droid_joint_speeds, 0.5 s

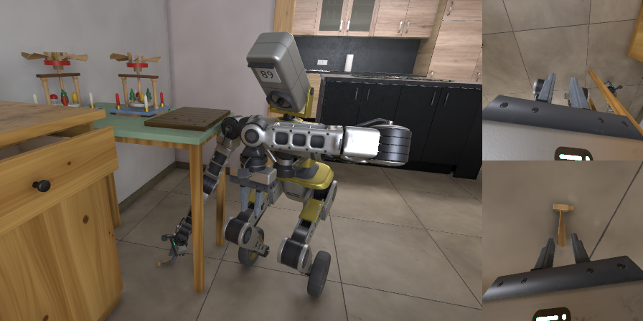R joints 3 24 -18 10 -2 -5 -132, 155 -524 47, 13 -38 -91, -49 -83 27, 32. L joints 110 24 -96 101 -71 89 76, 401 49 662, 0 0 -100, 0 -100 0, 28. Torso joints 22. Base. Camera 943 324 1032, -81 -46 -36, -51 86 4

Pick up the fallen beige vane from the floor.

[-0.02, 0.01, -0.01, 0.04, 0.02, -0.02, 0.00, 0.84, 0.00, 0.00, 0.00, 0.00, 0.00, 0.00, 0.00, 0.74, 0.000, 0.000, 0.000, 0.000]
